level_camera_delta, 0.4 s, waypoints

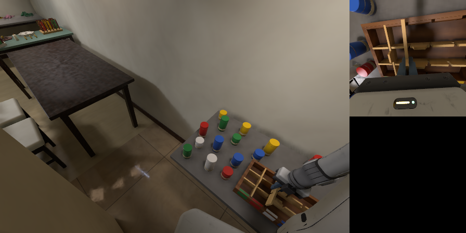R 446 693 243, -12 99 12, 72 17 -67, 5. Base. Camera 773, 0 71 71, 100 0 0

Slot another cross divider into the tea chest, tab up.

R500508499501500500495 B500500500
